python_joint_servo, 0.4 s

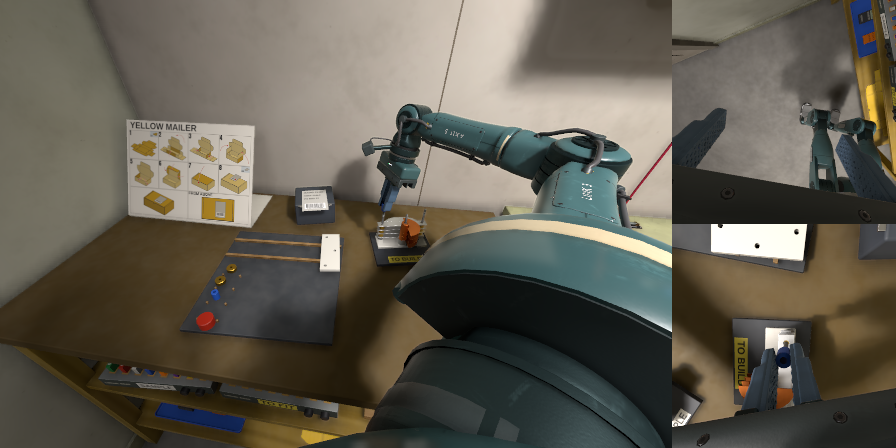R joints 69 91 -69 81 -78 86 -71, 376 -575 134, 10 19 -98, 87 -49 0, 14. L joints -14 126 26 89 125 -98 14, 402 421 359, 0 0 -100, 0 -100 0, 110. Torso joints 378. Base. Head -48 37. Camera 87 -65 500, 53 -59 -60, -74 -67 0
right.servo_j([1.206, 1.593, -1.202, 1.407, -1.361, 1.509, -1.243])
right.gripper.move(0.014)
left.servo_j([-0.238, 2.197, 0.451, 1.547, 2.180, -1.717, 0.241])
left.gripper.move(0.110)
torso.move(0.378)
base.move(0.000, 0.000, 0.000)
head.move(-0.838, 0.645)

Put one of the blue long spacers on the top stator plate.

right.servo_j([1.186, 1.593, -1.217, 1.407, -1.354, 1.474, -1.250])
right.gripper.move(0.007)
